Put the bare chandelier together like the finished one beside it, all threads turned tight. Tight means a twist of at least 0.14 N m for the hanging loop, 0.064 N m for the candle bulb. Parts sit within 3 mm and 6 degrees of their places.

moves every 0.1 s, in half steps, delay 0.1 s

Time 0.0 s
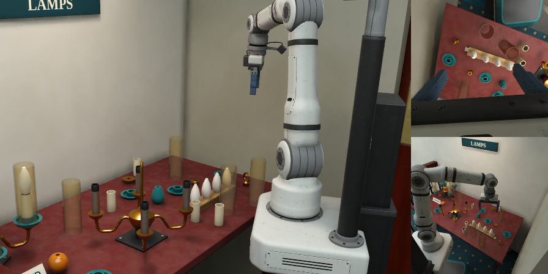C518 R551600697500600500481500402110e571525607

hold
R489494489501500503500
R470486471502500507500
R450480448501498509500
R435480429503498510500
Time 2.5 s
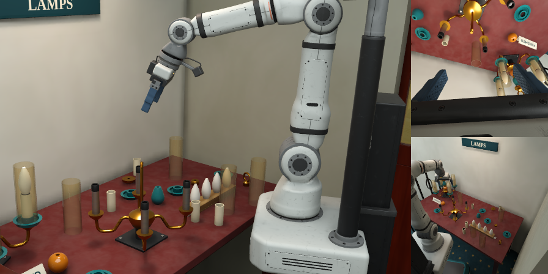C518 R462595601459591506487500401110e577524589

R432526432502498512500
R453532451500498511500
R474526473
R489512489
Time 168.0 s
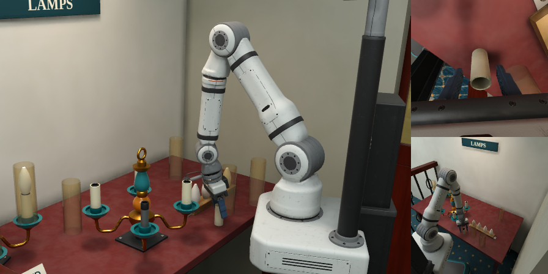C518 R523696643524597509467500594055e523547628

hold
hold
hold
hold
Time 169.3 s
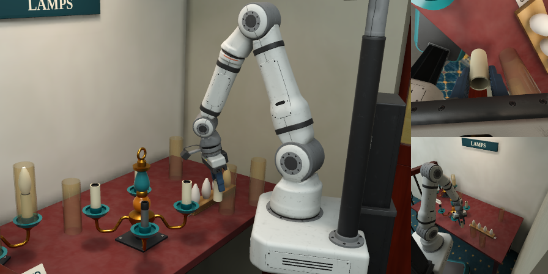C518 R521669640524597509466499594030e544531610

R460414454
R453420449500496500500
R447428443501496498500
R443436437501496498500
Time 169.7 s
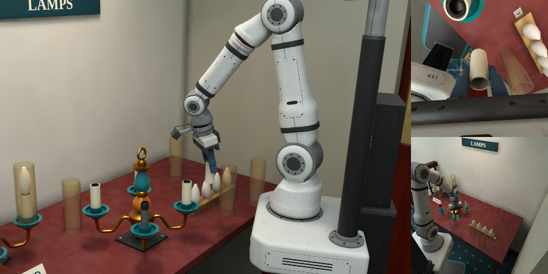C518 R512650630524597510463499593030e557526598

R440446434498496499500
R438454428498496499500
R435462425500496500500
R431470424500496500500
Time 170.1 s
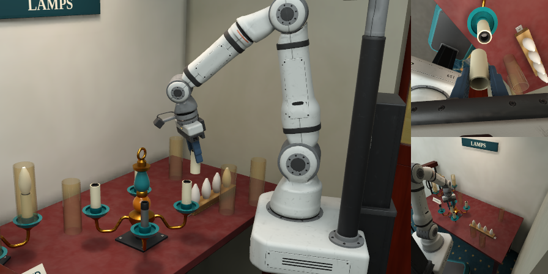C518 R500637616524596511460500592030e558525593

R429480423500494500500
R427488422499494502500
R428496420497496501500
R428504420498496499500
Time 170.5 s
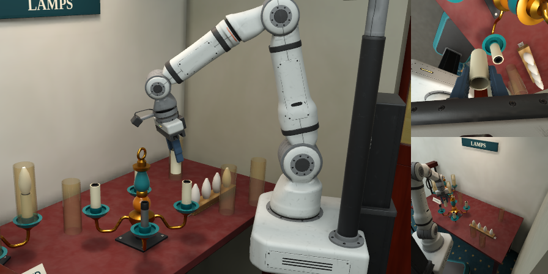C518 R486632599523596512456499590030e551527590

R429518423500494500500
R434530427500494500500
R452538447499496502500
R471540469499496502500
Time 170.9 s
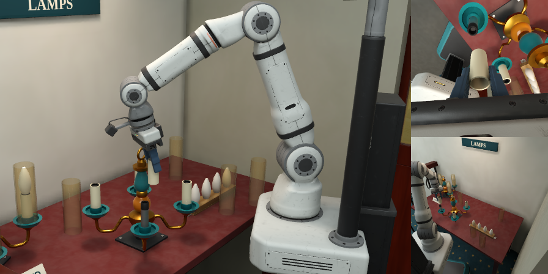C518 R470636580523596513452500588030e534532584

R487526489
R497510497
hold
hold
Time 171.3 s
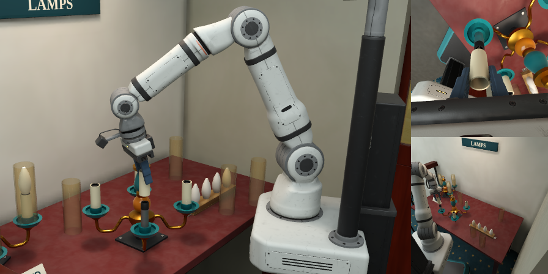C518 R467641578523597513451500587030e531534583

R501514503
R501528503
R502532501
R502526501
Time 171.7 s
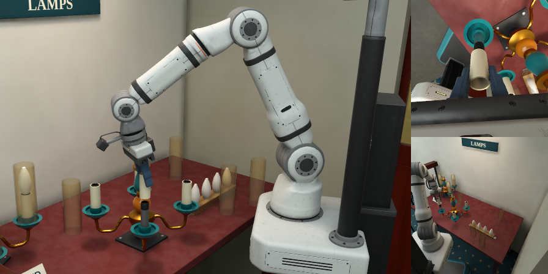C518 R468644578523597513451500587030e530534583

R500526500
R500532500
R500546500
R502554501
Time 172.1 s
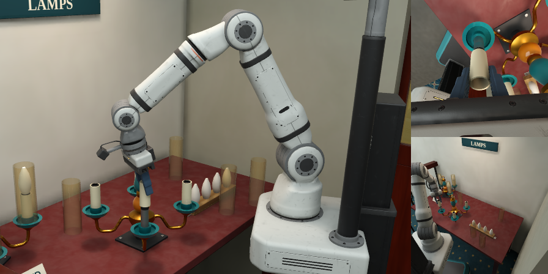C518 R468651578523597513451500587030e525537582

R502556501
R500550500
R500540500
R501528498
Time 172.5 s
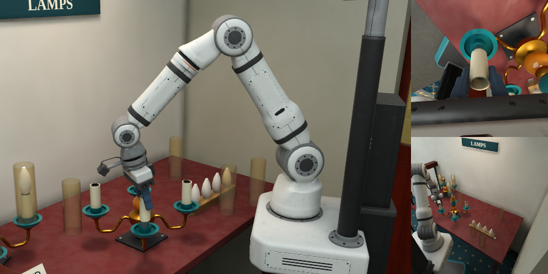C518 R468662578523597513451500587030e520540581

hold
R502502501
hold
hold
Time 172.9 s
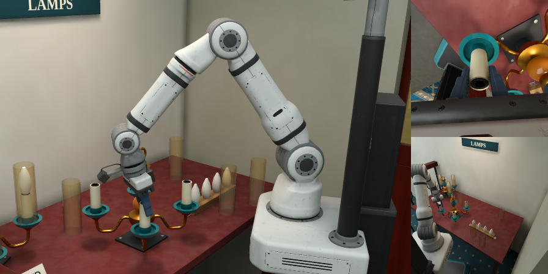C518 R468665578522597513451500587030e518541581

R503502499501500498515
hold
hold
hold
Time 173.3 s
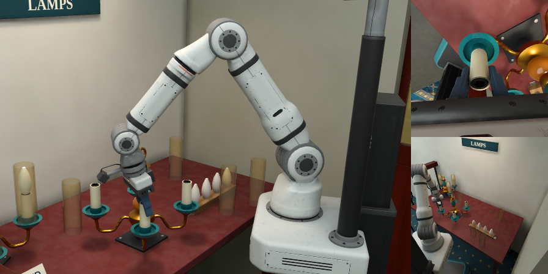C518 R468665578523596513451500587035e518542581

hold
hold
R498494499
R499472502
R500444504499496502500
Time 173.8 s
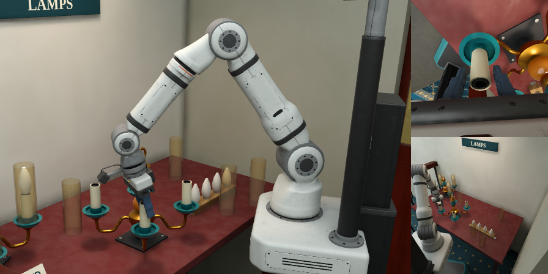C518 R468665578523596513451500587045e518542581

R507416516499490504500
R512404530499484504512
R519408550497476503500
R526420570496470505500
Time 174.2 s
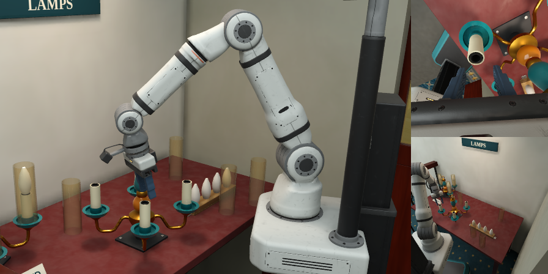C518 R469647583519597514443500582051e533533585

R531440585496468505500
R536458596496466505500
R538476601494464504500
R539490603494462504500
